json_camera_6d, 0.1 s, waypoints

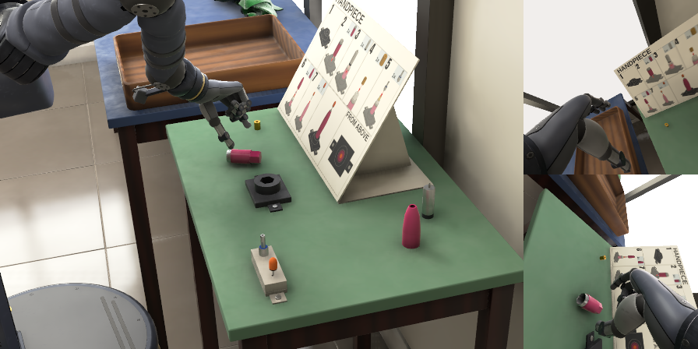R -48 -85 1633, 51 80 30, 38 -53 76, 44, tips 15 6 124, 15 88 126, 6 44 74, -10 40 66, -22 39 59. L -95 -424 1691, 6 86 51, -92 24 -31, 96, tips 15 12 123, 21 -106 124, 4 -106 125, -13 -107 122, -28 -104 102. Base. Camera 822, -6 -86 -51
{"right": {"position": [-0.048, -0.085, 1.633], "rotation": [-0.772, 0.275, 0.573, 0.378, -0.526, 0.762], "gripper": 0.044, "thumb": [0.015, 0.006, 0.124], "index": [0.015, 0.088, 0.126], "middle": [0.006, 0.044, 0.074], "ring": [-0.010, 0.040, 0.066], "little": [-0.022, 0.039, 0.059]}, "left": {"position": [-0.095, -0.424, 1.691], "rotation": [0.393, 0.449, -0.802, -0.918, 0.244, -0.313], "gripper": 0.096, "thumb": [0.015, 0.012, 0.123], "index": [0.021, -0.106, 0.124], "middle": [0.004, -0.106, 0.125], "ring": [-0.013, -0.107, 0.122], "little": [-0.028, -0.104, 0.102]}, "base": [0.000, 0.000, 0.000]}

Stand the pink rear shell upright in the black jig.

{"right": {"position": [-0.048, -0.079, 1.637], "rotation": [-0.804, 0.392, 0.447, 0.215, -0.510, 0.833], "gripper": 0.044, "thumb": [0.015, 0.006, 0.125], "index": [0.015, 0.087, 0.126], "middle": [0.006, 0.044, 0.073], "ring": [-0.010, 0.040, 0.067], "little": [-0.022, 0.039, 0.059]}, "left": {"position": [-0.095, -0.424, 1.692], "rotation": [0.393, 0.448, -0.803, -0.918, 0.245, -0.313], "gripper": 0.096, "thumb": [0.015, 0.012, 0.123], "index": [0.021, -0.106, 0.124], "middle": [0.004, -0.106, 0.125], "ring": [-0.013, -0.107, 0.122], "little": [-0.028, -0.104, 0.102]}, "base": [0.000, 0.000, -0.001]}
